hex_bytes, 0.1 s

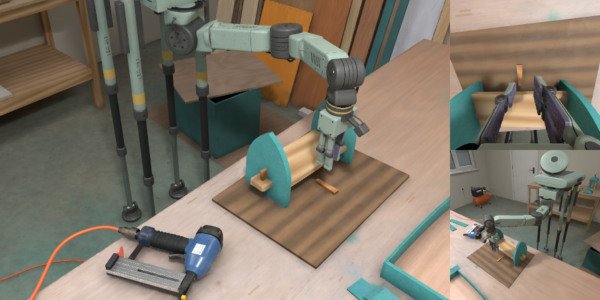R 270 754 990, 0 100 3, -76 2 -65, 33. Base. Camera 884, 0 59 80, 100 0 0

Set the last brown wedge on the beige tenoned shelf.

8317CC8AA7F37A77F6BA8800800800
